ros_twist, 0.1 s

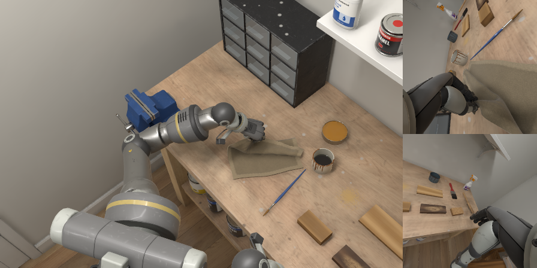R 535 19 338, 0 0 -100, 100 0 0, 81, tips 13 -10 103, 18 89 104, 3 90 105, -11 90 102, -24 88 86. L 409 579 67, -1 31 -95, -98 20 8, 0, tips 10 -29 105, 19 -41 105, 4 -44 106, -8 -34 50, -17 -33 46. Camera 475 -273 1444, -15 53 -84, 99 11 -11

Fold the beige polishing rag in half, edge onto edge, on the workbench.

right_twist: {linear: {x: 0.000, y: 0.000, z: 0.000}, angular: {x: 0.00, y: 0.00, z: 0.00}}
right_gripper: {position: 0.081}
right_thumb: {thumb_x: 0.000, thumb_y: 0.000, thumb_z: 0.000}
right_index: {index_x: 0.000, index_y: 0.000, index_z: 0.000}
right_middle: {middle_x: 0.000, middle_y: 0.000, middle_z: 0.000}
right_ring: {ring_x: 0.000, ring_y: 0.000, ring_z: 0.000}
right_little: {little_x: 0.000, little_y: 0.000, little_z: 0.000}
left_twist: {linear: {x: -0.008, y: -0.083, z: 0.022}, angular: {x: 0.56, y: -0.01, z: 0.39}}
left_gripper: {position: 0.000}
left_thumb: {thumb_x: 0.000, thumb_y: 0.000, thumb_z: 0.000}
left_index: {index_x: 0.000, index_y: 0.000, index_z: 0.000}
left_middle: {middle_x: 0.000, middle_y: 0.000, middle_z: 0.000}
left_ring: {ring_x: 0.000, ring_y: -0.005, ring_z: -0.012}
left_little: {little_x: 0.000, little_y: 0.000, little_z: 0.000}
